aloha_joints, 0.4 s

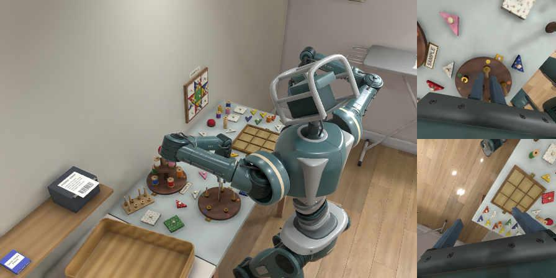R joints 134 78 -117 102 -78 104 -132, 390 -429 302, 0 1 -100, 42 91 1, 110. L joints 103 31 -122 120 -92 63 31, 358 112 90, 0 0 -100, -81 -58 0, 16. Torso joints 409. Base. Camera -520 916 1241, 61 -50 -61, -64 -77 -1
[1.800, 0.548, -2.126, 2.089, -1.609, 1.103, 0.546, 0.14, 2.333, 1.359, -2.041, 1.782, -1.358, 1.809, -2.300, 1.00, 0.409, 0.000, 0.000, 0.000]

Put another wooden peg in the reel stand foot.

[1.893, 0.701, -2.093, 2.018, -1.471, 1.196, 0.285, 0.14, 2.332, 1.360, -2.042, 1.783, -1.359, 1.807, -2.300, 1.00, 0.410, 0.000, 0.000, 0.000]
